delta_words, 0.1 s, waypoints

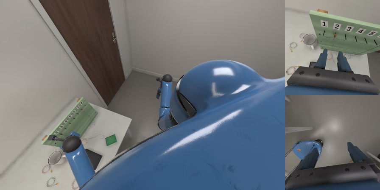R 179 742 517, -2 100 8, 72 -4 69, 94. L -488 686 120, -63 73 25, 36 0 93, 34. Base. Camera 943, 0 82 57, 100 0 0

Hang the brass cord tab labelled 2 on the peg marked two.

R right 0 L right 34 up 5 near 13 tipaway 0 open 36 B500500500
